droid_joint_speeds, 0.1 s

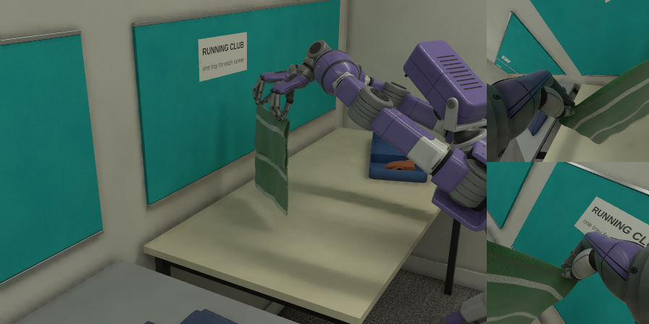R joints 138 23 -79 47 89 -47 0, 780 -111 388, 43 20 -88, 80 37 48, 0, tips 13 38 125, 20 52 126, 4 52 126, -12 46 122. L joints 153 -2 -93 44 69 -104 78, 648 38 388, 9 8 -99, -74 -66 -12, 0, tips 14 -37 126, 22 -52 126, 4 -52 126, -13 -46 122. Torso joints 346. Base. Camera 57 1559 823, 40 -85 -34, -91 -42 -2

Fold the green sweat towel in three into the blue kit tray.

[0.00, 0.00, 0.00, 0.00, 0.00, 0.00, 0.00, 0.99, 0.000, 0.000, 0.000, 0.000, 0.000, 0.000, 0.000, 0.000, 0.000, 0.000, 0.000, 0.000, 0.00, 0.00, 0.00, 0.00, 0.00, 0.00, 0.00, 1.00, 0.000, 0.000, 0.000, 0.000, 0.000, 0.000, 0.000, 0.000, 0.000, 0.000, 0.000, 0.000, 0.000, 0.000, 0.000, 0.00]
